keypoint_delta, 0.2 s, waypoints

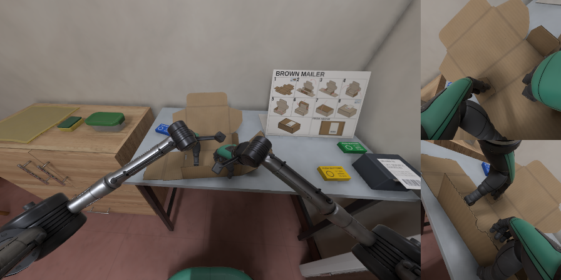R 52 454 323, 0 100 2, -47 -2 88, 70, tips 15 6 124, 22 96 125, 3 86 124, -13 86 121, -27 85 110. L -60 435 376, 1 100 1, 4 1 -100, 96, tips 21 25 118, 21 -106 124, 3 -108 124, -12 -110 120, -27 -102 104. Base. Head 0 34. Camera 469, 0 69 73, 100 0 0

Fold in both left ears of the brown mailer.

R499520506499496501514505475t500515500i499492501m501498501r500500500l499502499 L490460491500499503500501493t496486506i500503501m500501500r500504502l499498499 B500501500 E501497
